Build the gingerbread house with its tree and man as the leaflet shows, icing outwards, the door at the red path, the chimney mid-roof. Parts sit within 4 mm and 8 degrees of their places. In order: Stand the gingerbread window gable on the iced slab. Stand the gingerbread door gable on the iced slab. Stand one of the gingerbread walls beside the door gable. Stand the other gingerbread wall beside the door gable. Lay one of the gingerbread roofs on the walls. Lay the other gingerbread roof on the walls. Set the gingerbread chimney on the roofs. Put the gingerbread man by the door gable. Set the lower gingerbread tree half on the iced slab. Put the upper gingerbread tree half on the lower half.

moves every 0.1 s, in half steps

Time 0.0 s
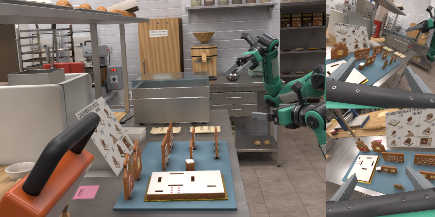C511 R568554688422553467469513594110e637592764 L582574588450507586586491550110e651652528

R503498497 L503498499
B501497498
B504488494
B507477488
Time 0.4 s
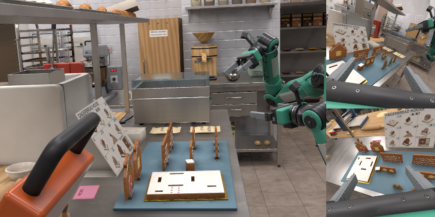C511 R568553691422554468471513595110e637592767 L580574592451507587587491549110e649652530

R498502510 B510466482
B512457476
B514449472
L504498502 B516444470
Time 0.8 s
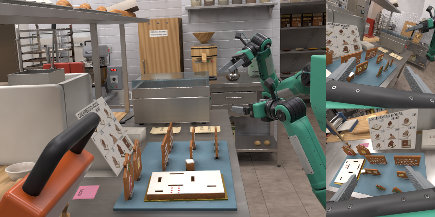C511 R565554722420554474478513597110e640592788 L570574621458507591590491542110e635652551

B517440468
B516439467
B516441467
B516444469
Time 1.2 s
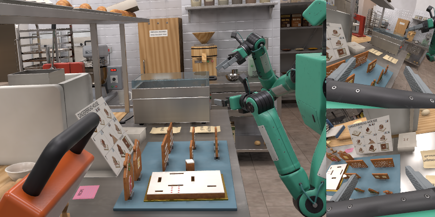C511 R566554760417553482488514598110e647592817 L560574659468508594594491533110e618652582

B514449472
B512457477
B510467482
B507477487
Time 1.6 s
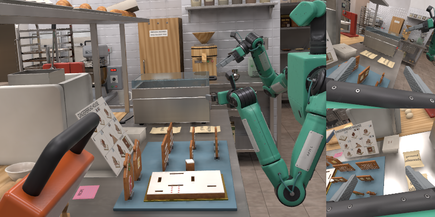C511 R568554785416553488494514599110e653591839 L556574685474508596596491527110e608652606

B504488493
hold
hold
hold
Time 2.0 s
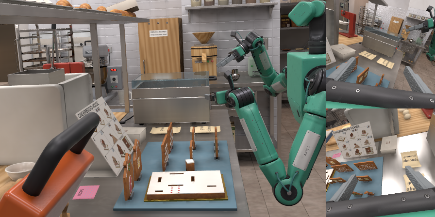C511 R569554786416554489495513599110e655591842 L556574686474507596596491526110e606652610

hold
L500500500500500500460
R503498499 L491504485496502500460
L479510469492506499460
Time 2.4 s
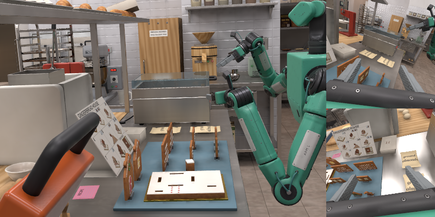C511 R569554787416554489495514599110e654592842 L554575685476510597596491525076e605651609

L463518455486510498460
L452524446481512498467
L440526438479512497500e462464448
L430526436478514499500e457460454
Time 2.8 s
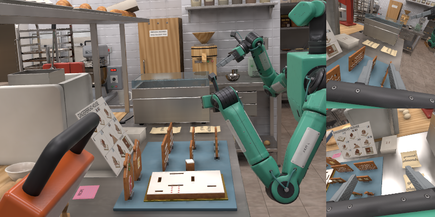C511 R568554787416554489495513599110e654592842 L542580673485524596598493517036e598645597

L424526435480514500500e453456457
L420524438480512500500e452452461
L418522444480512500500e450450469
L416522447480512500500e449448477
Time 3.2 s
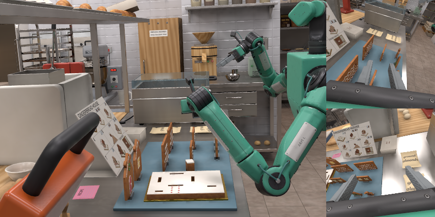C511 R568554787416554489495513599110e654592842 L523586660495537593600494507036e587634589

L414522448481510503500e448446483
L412518452483510503500e448444490
L413518455484510502500e448438490
L410518457484508502500e449424477
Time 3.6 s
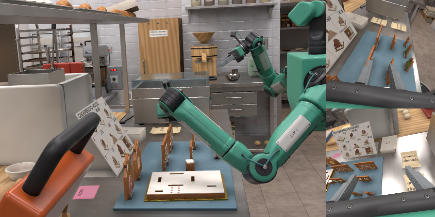C511 R568554787416554489495513599110e654592842 L503591650503548587600496499036e576622586

L407518458483508503500e449420486
L407518458485508504500
L407518463485506504500
L408516466485506504500
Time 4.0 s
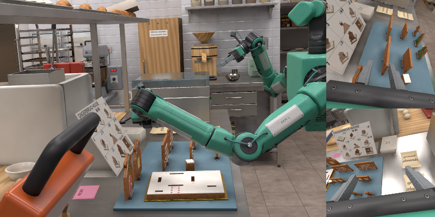C511 R568554787416554489495513599110e654592842 L482595641507558581600498493036e564604586

L419514470488506503500
L436514476489504504500
L463518486492502503500
L485522493
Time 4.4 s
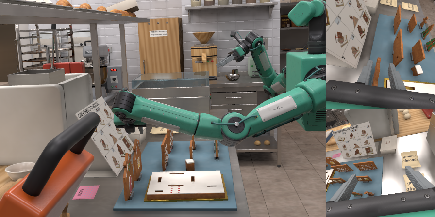C511 R568554787416554489495513599110e654592842 L470599637509562578599498489036e555588592

L496516498
hold
L502498501499500502500
L503498499
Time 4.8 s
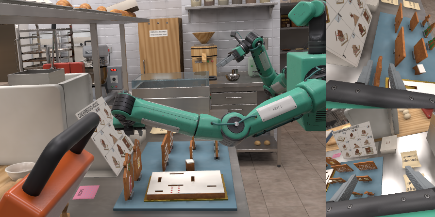C511 R568554787416554489495513599110e654592842 L469600636509563577599499489036e555588593

L503500499
L504512502
L505526504
L505536504
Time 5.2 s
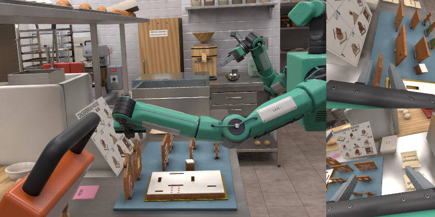C511 R569554787416554489495513599110e654592842 L470605637509563577599499489036e556590593

L506540507
L505536509
L505530509
L504522506
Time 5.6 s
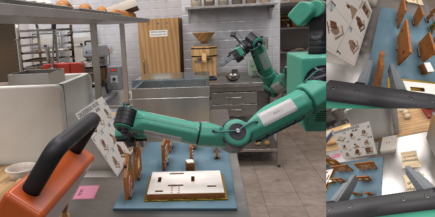C511 R568554787416554489495513599110e654592842 L470613639509563577599499489036e557594593

L503512503
L504504502
hold
hold
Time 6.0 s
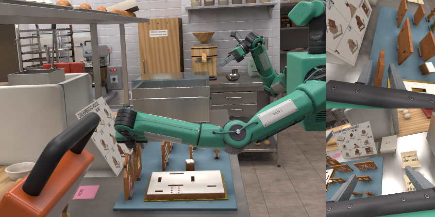C511 R568554787416554489495513599110e654592842 L470614640509563577599499489036e557595593

L503498499500500500464
hold
hold
hold
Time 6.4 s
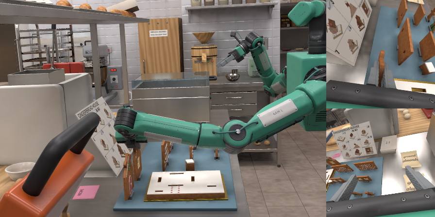C511 R568554787416554489495513599110e654592842 L470614640509563577599499489009e557595594

hold
L503494497
L503490497
L503482499
L503474499e494490508
